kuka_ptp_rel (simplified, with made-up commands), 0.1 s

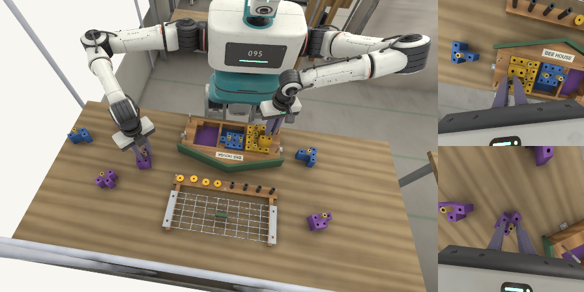R joints 96 76 -99 109 -90 87 -11, 404 -392 64, 0 0 -100, -69 72 0, 30. L joints 123 29 -113 127 111 -69 103, 312 91 123, 0 0 -100, 25 -97 0, 13. Torso joints 328. Base. Camera 826 -118 878, -50 1 -87, -4 100 4

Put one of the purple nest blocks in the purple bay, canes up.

R: PTP_REL {A1 -0.05, A2 -0.21, A3 0.00, A4 -0.22, A5 -0.01, A6 -0.02, A7 -0.01}
R: GRIP(0.0)
L: PTP_REL {A1 -0.10, A2 -0.03, A3 -0.09, A4 0.03, A5 -0.16, A6 0.09, A7 0.06}
L: GRIP(0.0)
